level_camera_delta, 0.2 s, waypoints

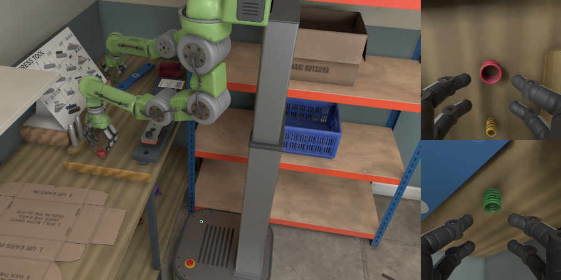R -462 927 1741, -24 83 51, -90 0 -43, 40, tips 18 -28 147, 18 28 146, -18 29 147, -18 -29 147. L -394 937 1164, 0 100 0, -96 0 28, 47, tips 18 32 147, 18 -32 147, -18 -32 147, -18 32 146. Base. Camera 985, 2 62 79, 100 -3 0

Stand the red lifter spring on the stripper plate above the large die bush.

R499501499500500501499t500500500i500500500m500500500r500500500 L500500500500500500501t500500500i500500500m500500500r500500500
